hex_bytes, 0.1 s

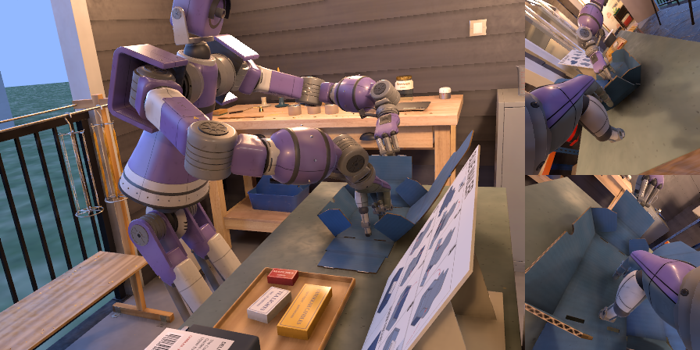R 218 451 1025, 9 99 -6, 59 0 81, 45, tips 14 5 125, 15 87 125, 6 44 73, -10 41 64. L 322 379 1273, 15 96 -25, 40 17 90, 33, tips 15 -14 124, 15 -80 125, 6 -44 74, -10 -40 66. Base. Camera 468, -3 28 96, 99 11 0

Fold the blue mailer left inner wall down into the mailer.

80080080080080080082880080080080080080080080080080080080081874F8318368127F1992800800800800800800800800800800800800800800800
